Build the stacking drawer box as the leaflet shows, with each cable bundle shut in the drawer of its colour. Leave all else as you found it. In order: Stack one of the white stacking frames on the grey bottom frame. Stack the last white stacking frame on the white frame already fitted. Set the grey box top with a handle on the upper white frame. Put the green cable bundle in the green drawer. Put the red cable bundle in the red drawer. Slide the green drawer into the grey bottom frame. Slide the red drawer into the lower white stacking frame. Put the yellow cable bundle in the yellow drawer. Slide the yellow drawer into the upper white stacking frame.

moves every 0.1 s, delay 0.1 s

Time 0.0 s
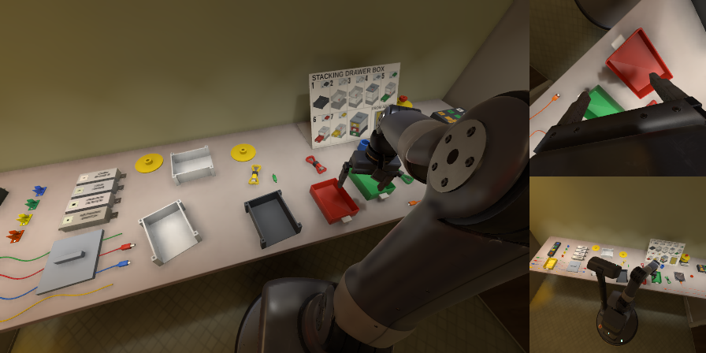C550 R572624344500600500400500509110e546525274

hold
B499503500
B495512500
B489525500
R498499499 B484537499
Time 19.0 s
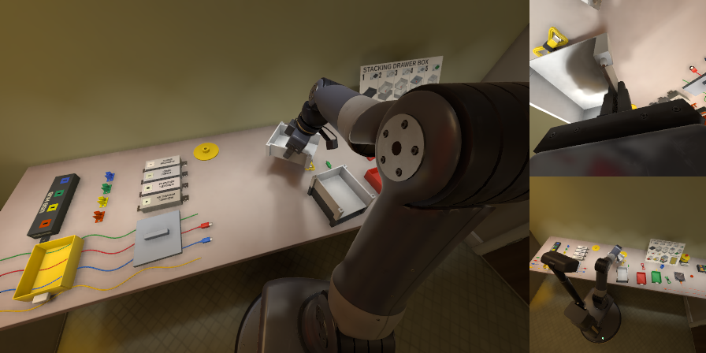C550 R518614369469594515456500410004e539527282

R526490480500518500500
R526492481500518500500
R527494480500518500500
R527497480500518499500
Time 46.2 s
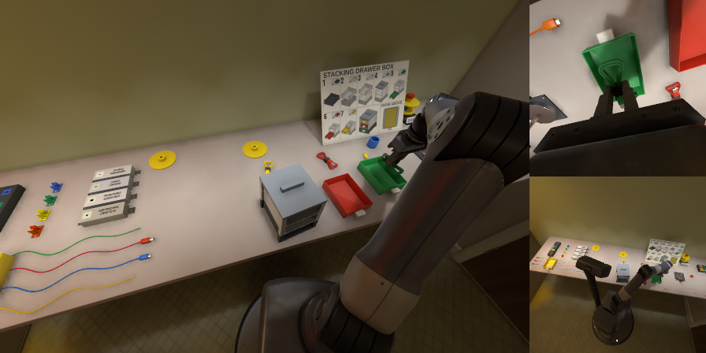C550 R611629375496599513404500471019e570541302

hold
hold
hold
hold
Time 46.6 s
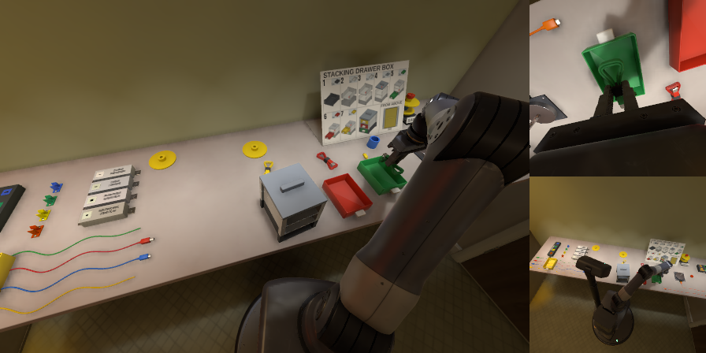C550 R611629375496599513404500471019e570541302

hold
hold
hold
hold
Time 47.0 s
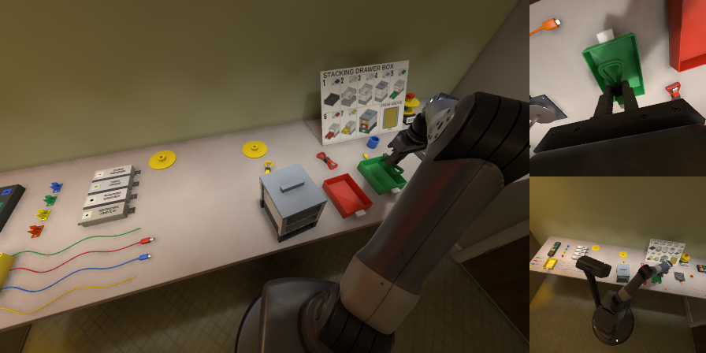C550 R611630375496599513404500471019e570541302

hold
hold
hold
hold
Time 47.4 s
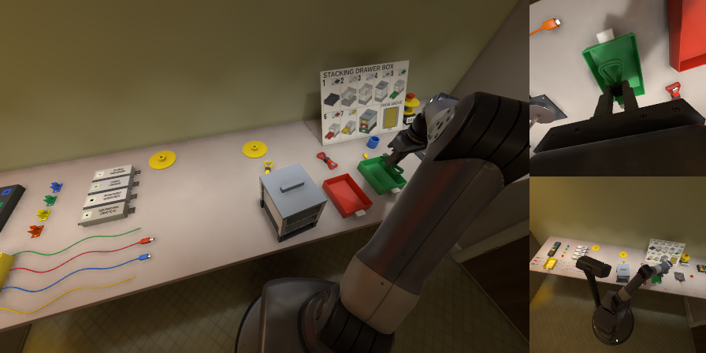C550 R611630375496599513404500471019e570541302

hold
hold
hold
hold
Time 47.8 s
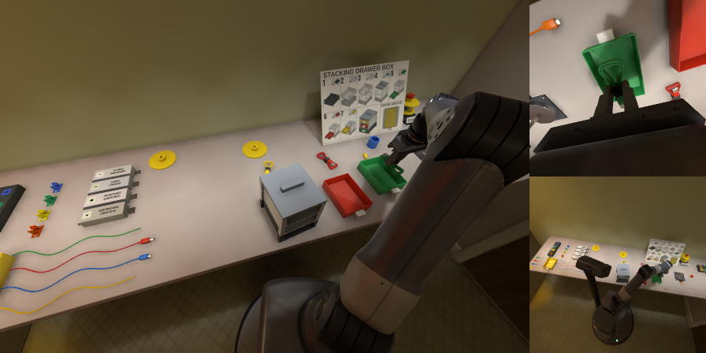C550 R611629375496599513404500471019e570541302

hold
hold
hold
hold
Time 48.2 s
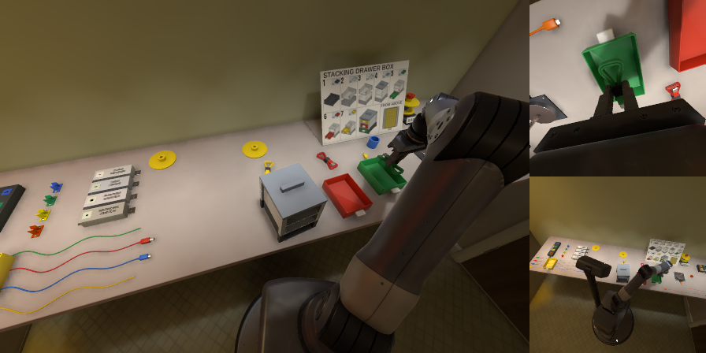C550 R611630375496599513404500471019e570541302

hold
hold
hold
hold
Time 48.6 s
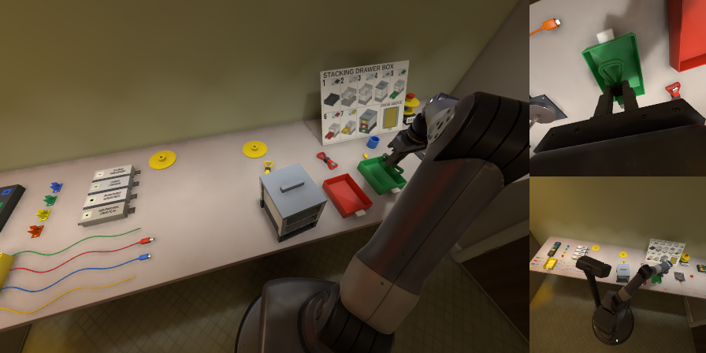C550 R611630375496599513404500471019e570541302

hold
hold
hold
hold
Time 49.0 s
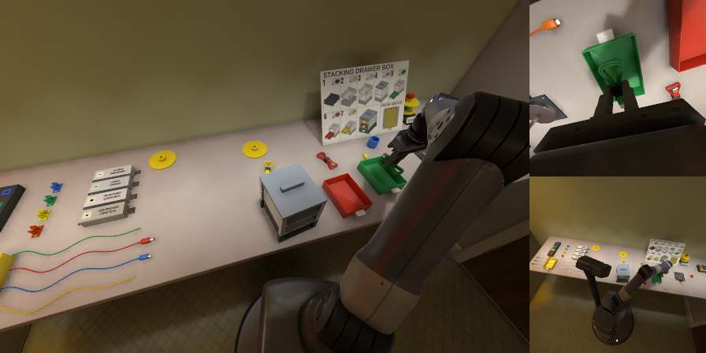C550 R611629375496599513404500471019e570541302

hold
hold
hold
hold
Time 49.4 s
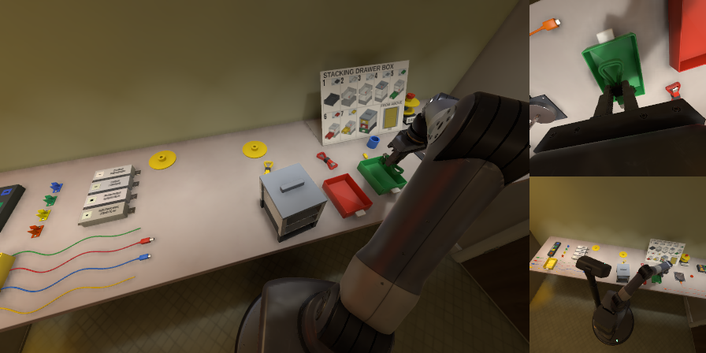C550 R611629375496599513404500471019e570541302

hold
hold
hold
hold
